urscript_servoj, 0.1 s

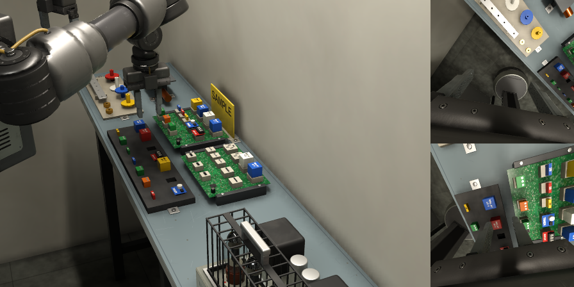R joints 99 -2 -115 70 -69 18 -76, 580 -32 936, 0 0 -100, 86 -52 0, 40. L joints 122 28 -123 92 -72 28 151, 565 267 1086, 0 0 -100, 0 -100 0, 110. Torso joints 756. Base. Camera -451 -1056 1619, 69 54 -48, 61 -79 -2
servoj([1.7327, -0.0420, -2.0114, 1.2156, -1.2043, 0.3077, -1.3200]) # right
rq_move(163) # right
servoj([2.1340, 0.4809, -2.1491, 1.6123, -1.2564, 0.4807, 2.6334]) # left
rq_move(0) # left
set_torso([0.756])
set_base([0.000, 0.000, 0.0000])

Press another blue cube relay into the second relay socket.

servoj([1.7013, -0.1451, -2.0281, 1.0941, -1.1973, 0.3305, -1.3268]) # right
servoj([2.1339, 0.4789, -2.1484, 1.6120, -1.2566, 0.4811, 2.6349]) # left
set_base([0.000, 0.000, -0.0003])
